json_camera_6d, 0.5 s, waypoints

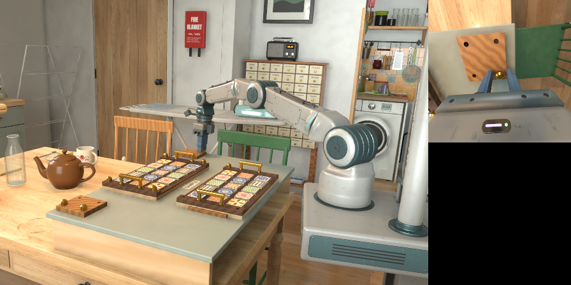R -54 28 1679, -9 96 25, 42 -19 89, 32. Base. Camera 556, 4 -97 -23
{"arm": {"position": [-0.054, 0.028, 1.679], "rotation": [-0.905, -0.186, 0.383, 0.416, -0.195, 0.888], "gripper": 0.032}, "base": [0.000, 0.000, 0.000]}

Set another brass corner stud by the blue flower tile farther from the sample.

{"arm": {"position": [-0.054, 0.028, 1.679], "rotation": [-0.904, -0.189, 0.384, 0.418, -0.194, 0.888], "gripper": 0.008}, "base": [0.000, 0.000, -0.001]}
